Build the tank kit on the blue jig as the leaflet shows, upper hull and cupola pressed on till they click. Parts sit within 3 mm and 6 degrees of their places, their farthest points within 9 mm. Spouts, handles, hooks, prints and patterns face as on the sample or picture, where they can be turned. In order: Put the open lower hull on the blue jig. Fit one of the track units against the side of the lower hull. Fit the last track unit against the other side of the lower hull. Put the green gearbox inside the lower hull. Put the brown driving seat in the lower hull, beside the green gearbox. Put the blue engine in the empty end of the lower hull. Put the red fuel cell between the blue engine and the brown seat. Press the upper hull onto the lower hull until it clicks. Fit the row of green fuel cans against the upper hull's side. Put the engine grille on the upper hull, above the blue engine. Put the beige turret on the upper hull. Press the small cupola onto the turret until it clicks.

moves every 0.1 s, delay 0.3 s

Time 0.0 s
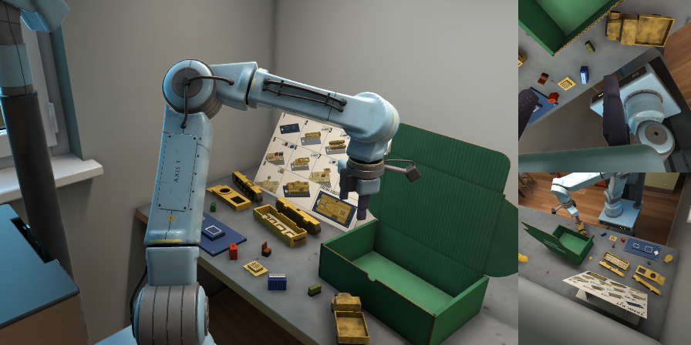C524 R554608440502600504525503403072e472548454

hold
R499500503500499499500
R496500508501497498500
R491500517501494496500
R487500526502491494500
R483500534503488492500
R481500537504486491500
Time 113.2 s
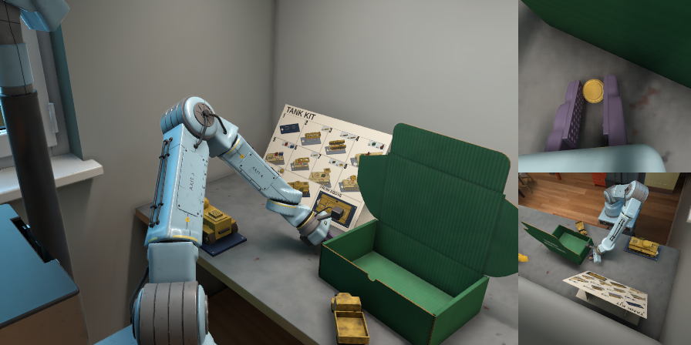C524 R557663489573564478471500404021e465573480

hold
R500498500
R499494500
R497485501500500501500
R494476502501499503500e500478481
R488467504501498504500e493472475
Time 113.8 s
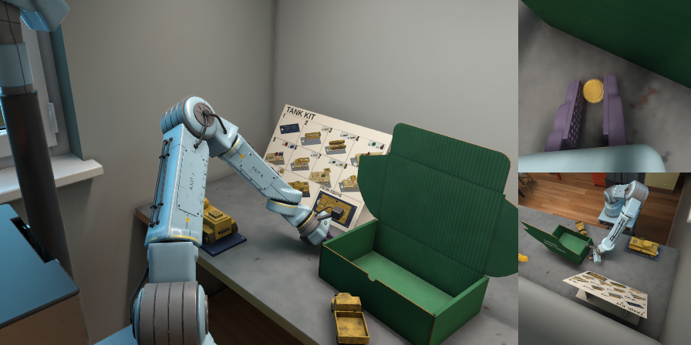C524 R557663489573564478471500404021e465573480

R480463506501497505500e488470470
R471463509501496505500e482471468
R464467511501495505500e479475468
R458472512501493504500
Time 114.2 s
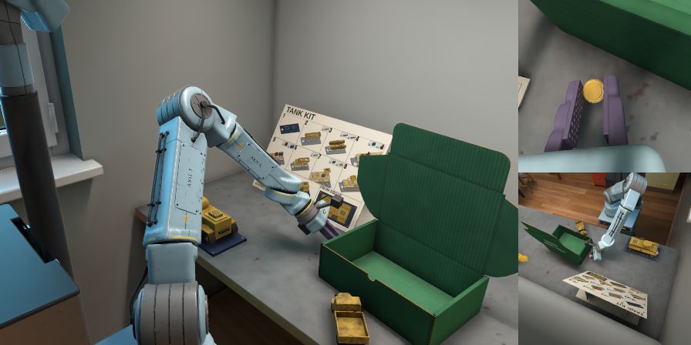C524 R555653490571567480473500404021e464564473

R456478513500493503500e476483473
R454482514500493502500e474488477
R452485515500493502500e476491478
R451488514500492501500e479492479
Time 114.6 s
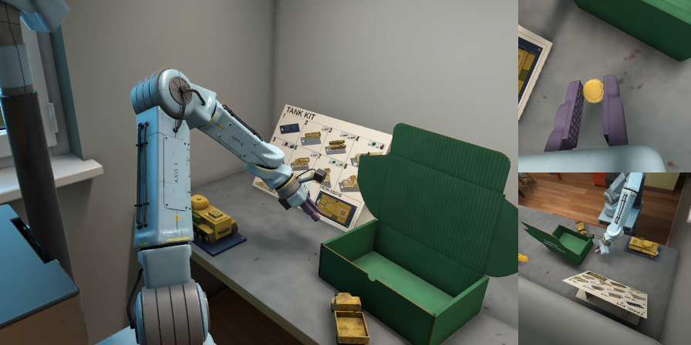C524 R537638496568573488482500402021e452551456

R451491515500492501500e482493481
R450493515500492500500e482496484
R450495515500492500500e480499487
R450497515500492499500e473504491
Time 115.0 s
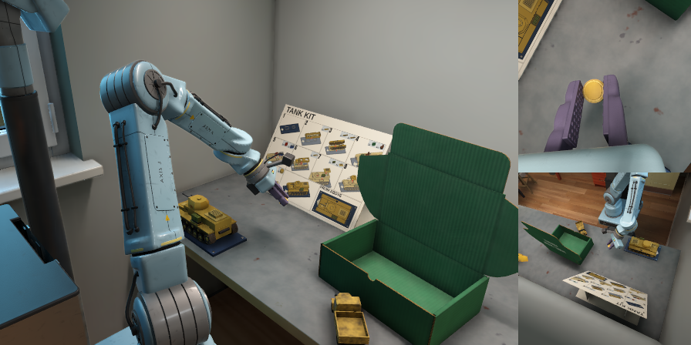C524 R519632501567574495492500400021e445548449

R450500515500492499500e471507493
R450502515500493498500e474508494
R452503515500493497500
R454506515500492496500
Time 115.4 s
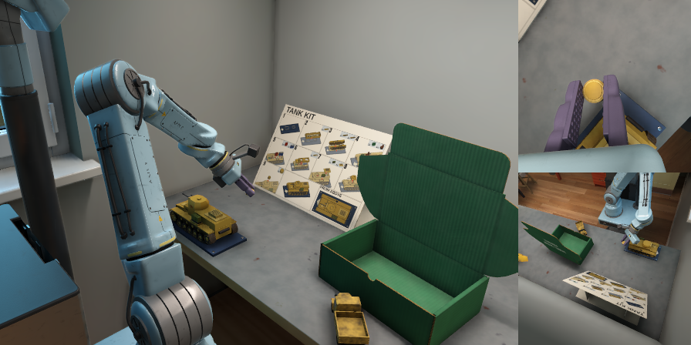C524 R497629508567574503505500400021e435547443

R459508513501493496500
R468510510501495495500
R476510507501496494500
R485509505501497495500
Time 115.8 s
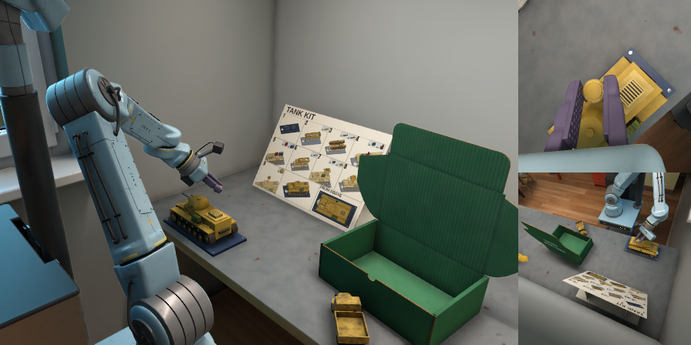C524 R476631514570571511516500401021e424552441

R494506502501499497500
R499503501
hold
R500500500
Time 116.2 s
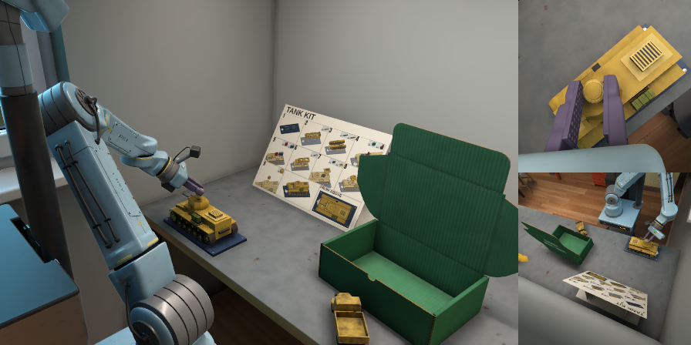C524 R465635518574565517522500402021e414558441

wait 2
R501501500500499500500
R502503500
R502505500
R501507500
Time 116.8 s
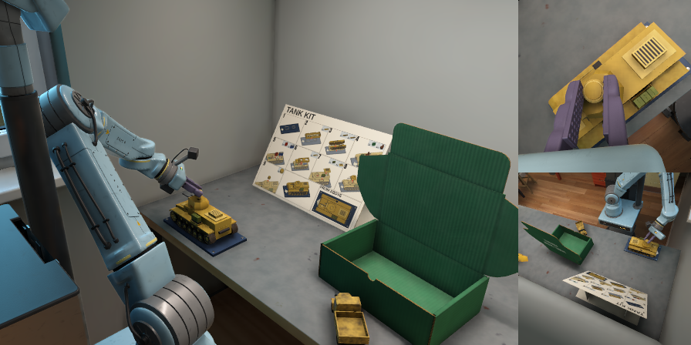C524 R464636518575564517522500402021e413559441

R500507500
R500506500
R500504500
R500503500
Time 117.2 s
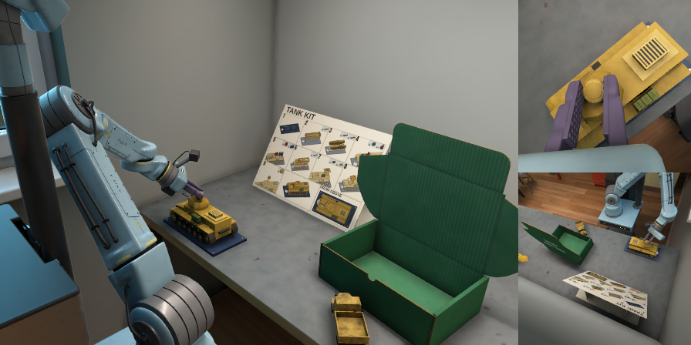C524 R465638518575564517523500403021e412559442

hold
hold
R500505500
R500507500499500501500
R500509500
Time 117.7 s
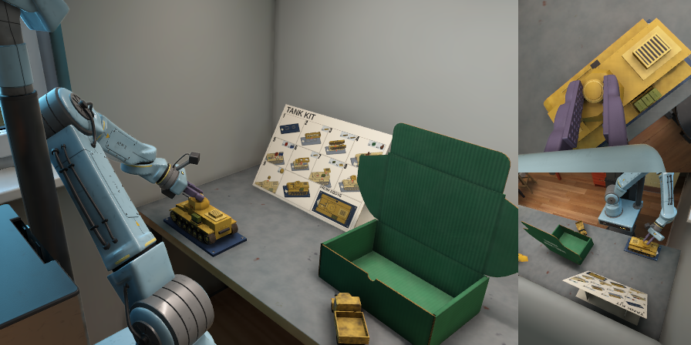C524 R465639518575564518523500403021e412560443

R500511500499499502500
hold
R500510501498500501500
R500506500
R500503500498500500500
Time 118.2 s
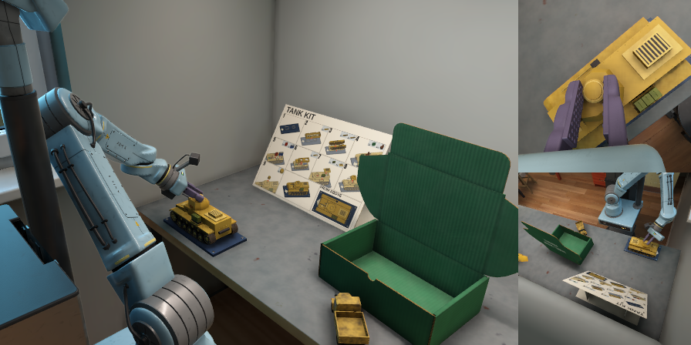C524 R465639518574564519523501403021e412560443

R500500500
R500497500
hold
R500498500
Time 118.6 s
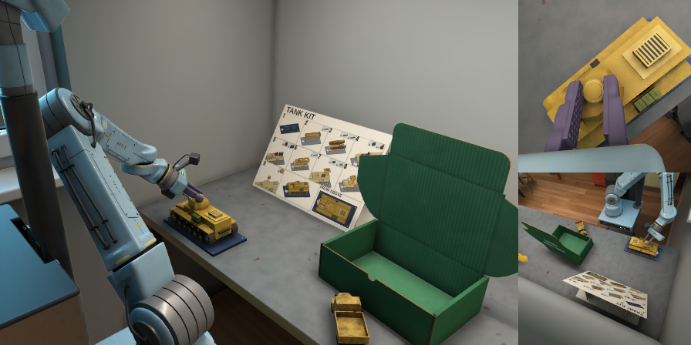C524 R465639518575564518523500403021e412560443

hold
hold
R500502500
R500505500500500500510
R500504500500500500504
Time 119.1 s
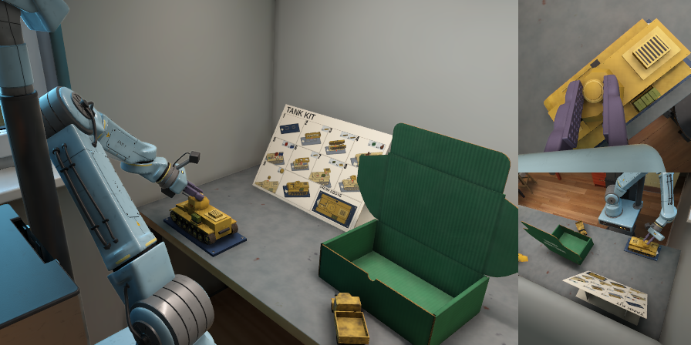C524 R465638518574565517523500403021e412560442

hold
R500500500e503498500
R501497499e504497499
R501495499e503496498
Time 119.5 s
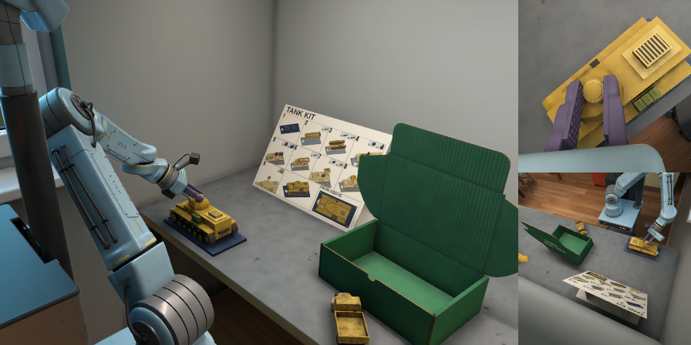C524 R465639518574565518523500403021e412560443

R500494500e502496497
R500492501e503496497
R501489501500500500535e504495496
R503480502e508491494
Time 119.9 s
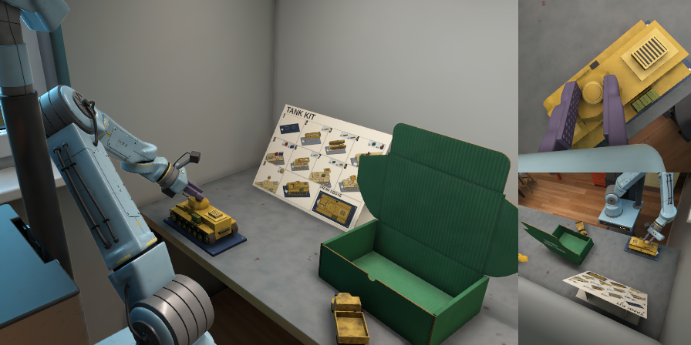C524 R465638518574565517523500403025e413559442

R505470505e513488493
R508464507e516487493
R510463508e515488494
R508472507e511492497
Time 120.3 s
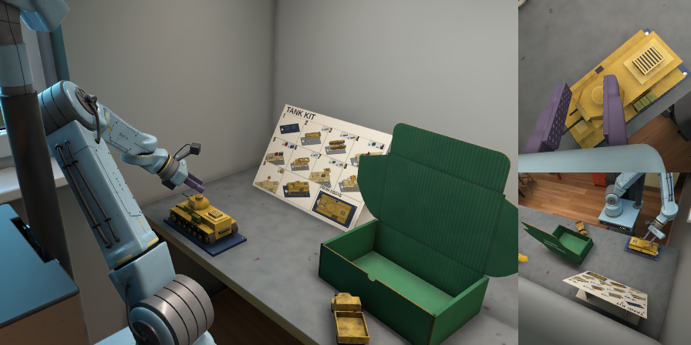C524 R466629519574565518523500403048e417555440

R505482505e507496499
R502492503e503498499
R501497501
hold
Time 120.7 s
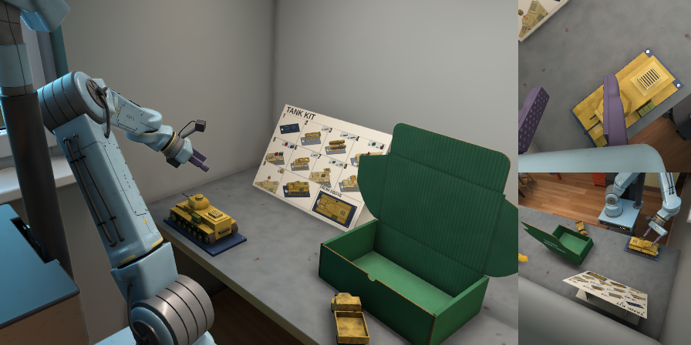C524 R469617522574565518523500403060e421552438

hold
hold
hold
hold
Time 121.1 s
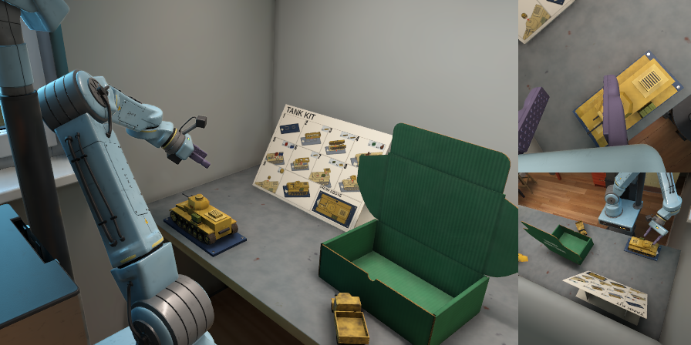C524 R470616522574565517523500403060e422551438

hold
hold
hold
hold
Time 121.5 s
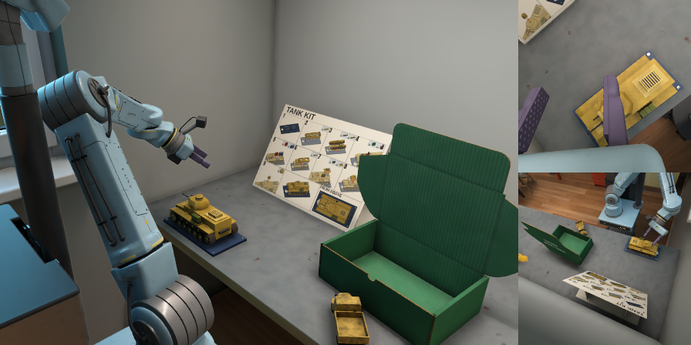C524 R470616522574565517523500403060e422551438

done
